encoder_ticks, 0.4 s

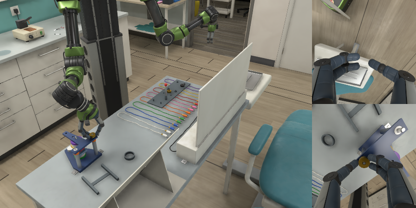R joints 25 23 81 41 -105 94, 578 -377 137, 0 0 -100, -31 -95 0, 22, tips 0 -21 146, 12 17 147, -12 18 147. L joints 74 13 102 -30 -89 -134, 164 709 181, 0 0 -100, -60 80 0, 17, tips 0 18 130, 12 -17 131, -12 -16 130. Torso joints 756. Base. Camera 1532 -634 909, -71 44 -55, 55 84 -3
2335,2308,2969,2517,855,3112,22,0,-21,146,12,17,147,-12,18,147,2893,2200,3211,1703,1037,521,17,0,18,130,12,-17,131,-12,-16,130,756,0,0,2048

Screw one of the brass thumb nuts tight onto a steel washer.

2305,2204,3119,2334,1176,3653,2,0,3,134,12,-1,139,-12,-3,138,2893,2200,3211,1703,1038,521,17,0,17,130,12,-18,131,-12,-16,130,756,0,0,2048
